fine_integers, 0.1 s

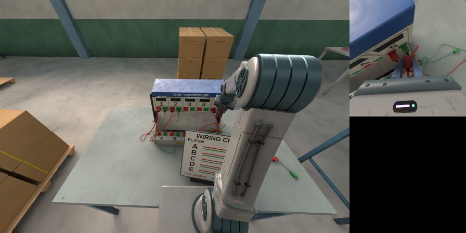R 566 -142 273, 35 -18 -92, -45 -89 1, 24. Base. Camera 5 151 767, 71 1 -70, 1 -100 0
56588,-14198,27303,29064,-6828,5901,2391,0,0,0

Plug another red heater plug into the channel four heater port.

56462,-8495,27035,29923,-3966,6581,0,14,0,-1
